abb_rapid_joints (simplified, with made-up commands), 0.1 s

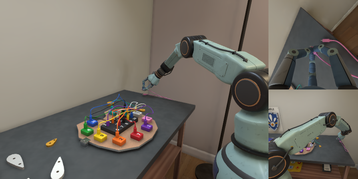R joints 44 59 53 58 46 93, 614 -451 824, 66 8 -75, -74 -10 -66, 2, tips 0 -6 143, 10 2 144, -10 2 144. Torso joints 189. Base. Camera 34 569 1143, 53 -80 -27, -83 -56 3
MoveAbsJ [44.4,58.7,53.2,57.8,45.9,93.5], v10, fine, tool0;
g_MoveTo 2.2;
Set_thumb [0.0,-6.5,142.9];
Set_index [10.1,1.5,143.7];
Set_middle [-10.4,1.9,143.7];
Set_torso [188.6];
Set_base [0.0,0.0,0.0];

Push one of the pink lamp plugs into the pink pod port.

MoveAbsJ [44.4,58.7,53.1,57.9,46.3,93.1], v10, fine, tool0;
g_MoveTo 28.2;
Set_thumb [0.0,13.5,128.9];
Set_index [-24.9,-11.5,113.7];
Set_middle [23.6,-12.1,113.7];
